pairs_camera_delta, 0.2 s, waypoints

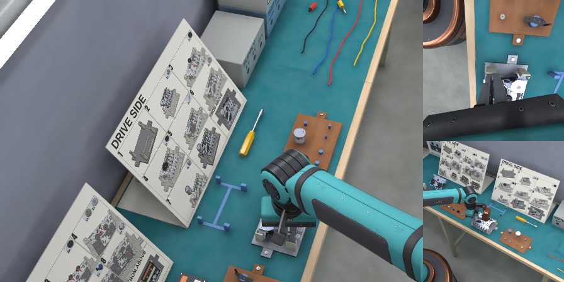R 170 206 1304, 11 62 78, -99 1 13, 4. Camera 2014, -10 -61 -79

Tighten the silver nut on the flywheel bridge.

position x=+0 y=-4 z=+3 rotation rx=+0.6 ry=-0.3 rz=-0.3 grip=+7
